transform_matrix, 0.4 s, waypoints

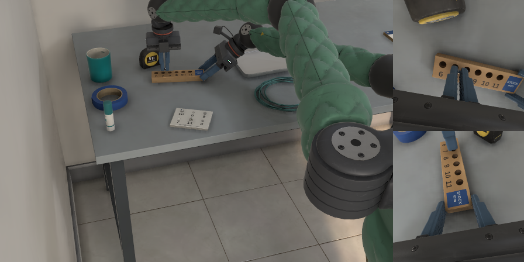R 977 400 20, 1 77 -64, 100 -2 -1, 46. L 988 530 44, 0 0 -100, 0 -100 0, 6. Camera -542 551 918, 80 -7 -60, -9 -100 -1
right matrix: 0.020 1.000 0.009 0.977 0.643 -0.020 0.766 0.400 0.766 -0.009 -0.643 0.020; gripper: 0.046
left matrix: 1.000 -0.002 -0.001 0.988 -0.002 -1.000 -0.003 0.530 -0.001 0.003 -1.000 0.044; gripper: 0.006

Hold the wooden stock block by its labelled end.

right matrix: 0.020 1.000 0.019 0.978 0.646 -0.028 0.763 0.399 0.763 -0.003 -0.646 0.020; gripper: 0.038
left matrix: 1.000 -0.001 0.001 0.989 -0.001 -1.000 -0.002 0.536 0.001 0.002 -1.000 0.034; gripper: 0.007
